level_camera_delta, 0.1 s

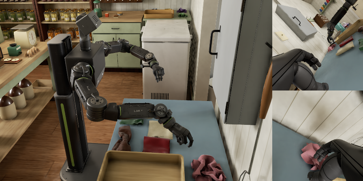R 210 831 999, 20 98 -10, 82 -22 -52, 32, tips 13 17 104, 20 62 105, 6 62 105, -8 34 55, -18 33 50. L 132 788 1620, 18 82 -54, -27 57 77, 40, tips 13 -13 105, 20 -65 105, 5 -66 106, -8 -34 56, -18 -33 50. Base. Camera 1675, -1 47 88, 100 3 0

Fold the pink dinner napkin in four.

R507508488504519506500t500500500i500499500m500500500r500500500l500500500 L500500500t500500500i500500500m500500500r500500500l501500500 B500500500
